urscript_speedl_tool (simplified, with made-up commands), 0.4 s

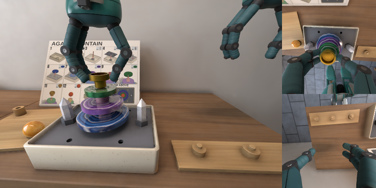R 258 -4 271, 0 100 1, -100 0 6, 70, tips 0 -44 146, 12 43 146, -12 43 147. L -83 40 223, -4 100 0, 100 4 -5, 40, tips 0 28 144, 12 -29 147, -12 -29 146. Base. Head -9 21. Camera 209, 0 35 94, 100 0 0

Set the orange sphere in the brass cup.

right: speedl(in_tool([0.000, 0.000, 0.000, 0.00, 0.00, 0.00]), a=5)
right: rq_move(112)
right: set_thumb([0.000, 0.000, 0.000])
right: set_index([0.000, 0.000, 0.000])
right: set_middle([0.000, 0.000, 0.000])
left: speedl(in_tool([0.000, -0.002, -0.039, 0.00, 0.00, 0.00]), a=5)
left: rq_move(139)
left: set_thumb([0.000, 0.021, 0.000])
left: set_index([0.000, -0.021, 0.000])
left: set_middle([0.000, -0.021, 0.000])
set_base([0.000, 0.000, 0.000])
set_head([0.00, 0.00])
